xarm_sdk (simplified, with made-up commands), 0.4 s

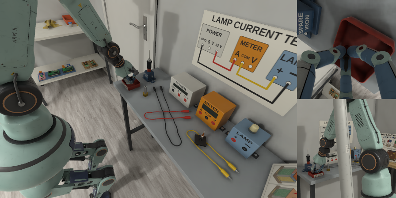R 408 148 833, 43 19 -88, -90 6 -43, 5, tips 0 -10 146, 8 5 146, -11 5 147. Base. Camera 189 -511 1317, 33 66 -68, 90 -44 1
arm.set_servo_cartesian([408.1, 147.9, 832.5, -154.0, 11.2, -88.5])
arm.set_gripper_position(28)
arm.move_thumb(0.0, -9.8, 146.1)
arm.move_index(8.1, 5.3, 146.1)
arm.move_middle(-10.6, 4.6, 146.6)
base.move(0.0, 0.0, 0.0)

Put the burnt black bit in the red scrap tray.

arm.set_servo_cartesian([408.0, 147.9, 832.7, -154.0, 11.2, -88.5])
arm.set_gripper_position(112)
arm.move_thumb(0.0, -18.9, 145.7)
arm.move_index(16.1, 10.3, 145.7)
arm.move_middle(-18.6, 9.4, 146.1)
